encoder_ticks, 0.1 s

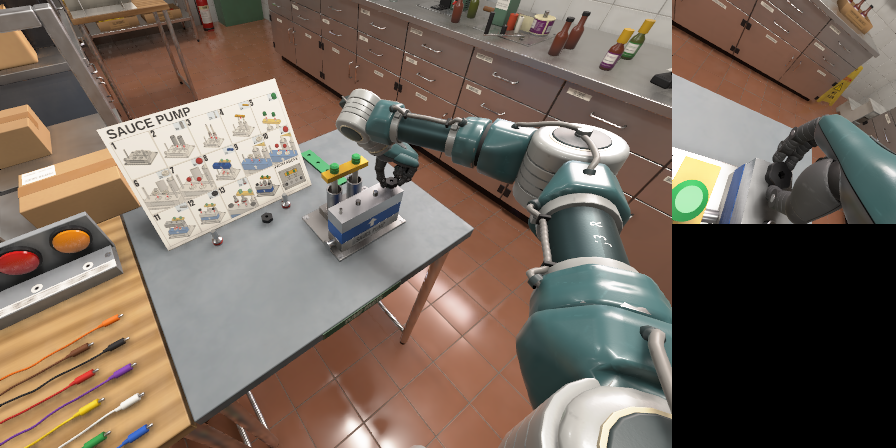R joints 83 50 -91 81 56 -102 121, 591 -375 984, 1 2 -100, -3 -100 -2, 23, tips 15 28 124, 24 66 125, 6 67 125, -10 40 59, -21 39 53. Torso joints 752. Base. Head -23 49. Camera 127 -35 1471, 61 -26 -75, -39 -92 0
2995,2621,1008,2966,2682,889,3424,23,15,28,124,24,66,125,6,67,125,-10,40,59,-21,39,53,752,0,0,2048,1787,2602

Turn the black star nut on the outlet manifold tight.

2986,2597,1024,2924,2705,846,3483,10,15,27,124,23,66,125,6,68,125,-10,40,61,-21,39,54,752,0,0,2048,1786,2601
